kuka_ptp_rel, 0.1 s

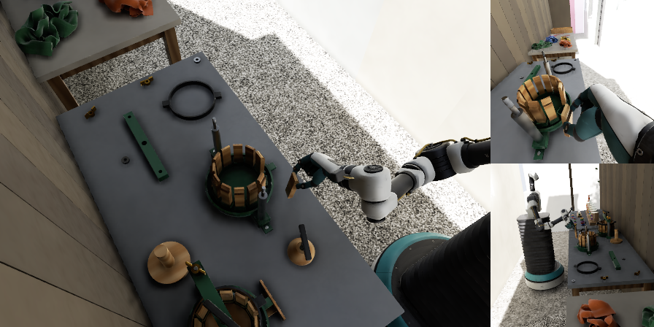R joints 14 30 104 -21 -93 117, 477 -518 169, 60 -25 -76, -32 -95 5, 13, tips 15 27 124, 16 65 125, 7 44 63, -10 42 56, -22 42 51. Torso joints 311. Base. Camera 842 -193 1104, -25 -41 -87, -85 53 -1

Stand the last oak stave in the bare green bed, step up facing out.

PTP_REL {A1 3.56, A2 0.53, A3 -5.10, A4 0.34, A5 0.32, A6 -0.18}
GRIP(0.0)
